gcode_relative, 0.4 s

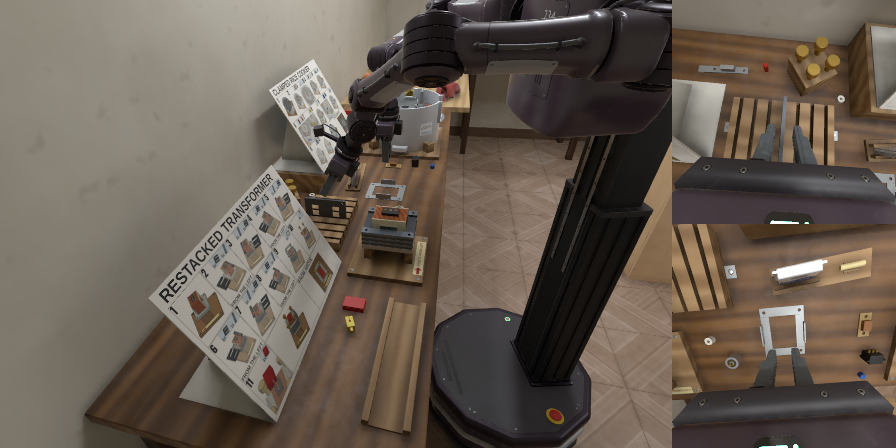R 381 -304 127, 0 0 -100, -27 -96 0, 21. L 566 -126 124, 48 -13 -87, -27 -96 0, 24. Base. Camera 514 775 629, 3 -82 -57, -100 0 -6

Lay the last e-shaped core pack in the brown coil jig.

T2 G91 G1 X-0.8 Y-0.7 Z-9.3
